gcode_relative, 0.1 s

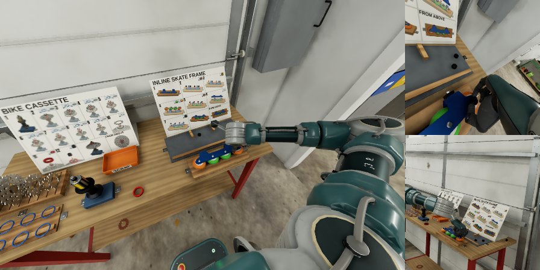R 425 -340 47, 0 0 -100, 47 -88 0, 9, tips 17 30 106, 18 63 108, 7 45 63, -10 42 56, -22 42 51. Base. Head -23 48. Camera 126 -35 575, 62 -26 -74, -39 -92 0

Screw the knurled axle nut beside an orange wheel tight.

G91 G1 X0.0 Y0.0 Z0.0 A0.2 B0.1 C11.6 S12.8
M100 (thumb) -0.4 -1.8 0.0
M100 (index) -0.5 1.4 0.3
